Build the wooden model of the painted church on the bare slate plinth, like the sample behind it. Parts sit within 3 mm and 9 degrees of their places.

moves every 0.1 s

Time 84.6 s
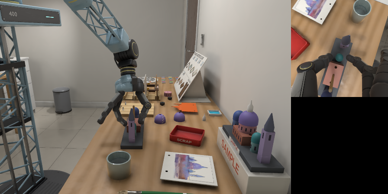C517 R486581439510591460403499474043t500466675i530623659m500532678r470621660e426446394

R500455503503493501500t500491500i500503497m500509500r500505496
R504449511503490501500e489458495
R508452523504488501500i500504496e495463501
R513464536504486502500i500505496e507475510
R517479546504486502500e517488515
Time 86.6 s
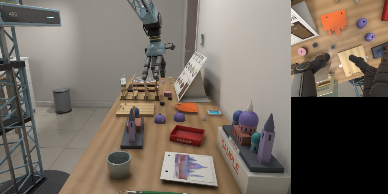C517 R519557533513599493459499409058t500459675i530625657m500540678r470624657e462440441

R520498555502487503500
R520500554502487503500
R521499554502488502500
R520499554502488503500
R520499555501487503500e511516550
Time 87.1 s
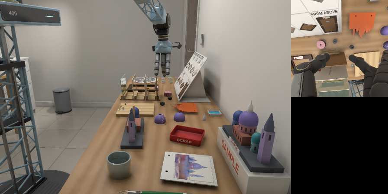C517 R528557561507600498480499402058t500459675i530625657m500540678r470624657e470446465

R520502554501487503500
R518509553501487503500
R515518546501488503500
R509531537501489504500
R505541526501491503500
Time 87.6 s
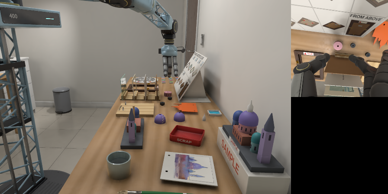C517 R535566584499600500502500400058t500459675i530625657m500540678r470624657e472458492

R501547515501493503500
R498544507500496502500
R496535502500498501500
R497522501
hold
